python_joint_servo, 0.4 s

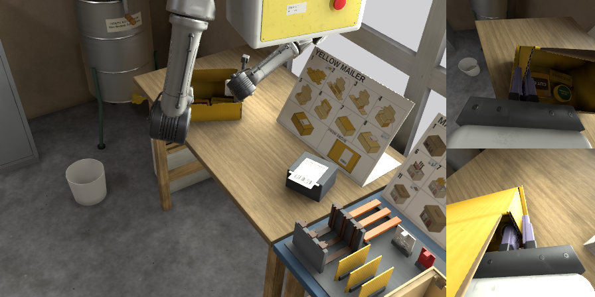R joints 36 5 -113 85 -11 -100 128, 335 3 114, 77 -25 -58, -33 -94 -3, 10. L joints -17 19 -19 93 -21 -5 35, 394 201 111, 87 -27 -40, -29 -96 2, 2. Torso joints 611. Base. Camera -988 567 1059, 71 -27 -65, -35 -93 1
right.servo_j([0.637, 0.096, -1.979, 1.488, -0.191, -1.749, 2.242])
right.gripper.move(0.010)
left.servo_j([-0.299, 0.331, -0.338, 1.623, -0.370, -0.093, 0.617])
left.gripper.move(0.002)
torso.move(0.611)
base.move(0.000, 0.000, 0.000)

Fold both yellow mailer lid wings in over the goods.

right.servo_j([0.644, 0.142, -1.999, 1.686, -0.168, -1.875, 2.231])
right.gripper.move(0.017)
left.servo_j([-0.296, 0.335, -0.344, 1.619, -0.363, -0.092, 0.621])
left.gripper.move(0.000)
